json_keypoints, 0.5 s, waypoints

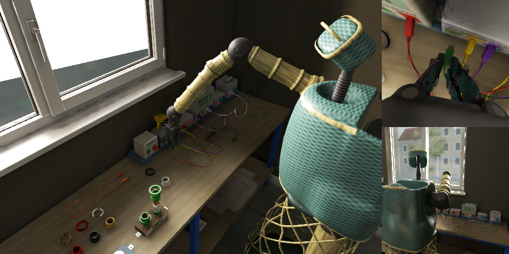R 800 140 88, 11 0 -99, 3 -100 1, 16. Camera -106 1064 1162, 51 -62 -59, -77 -64 1
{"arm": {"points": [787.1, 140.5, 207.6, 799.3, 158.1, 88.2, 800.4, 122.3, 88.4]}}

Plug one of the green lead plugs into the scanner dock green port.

{"arm": {"points": [789.9, 139.8, 207.6, 802.4, 149.8, 88.3, 803.1, 129.6, 88.4]}}
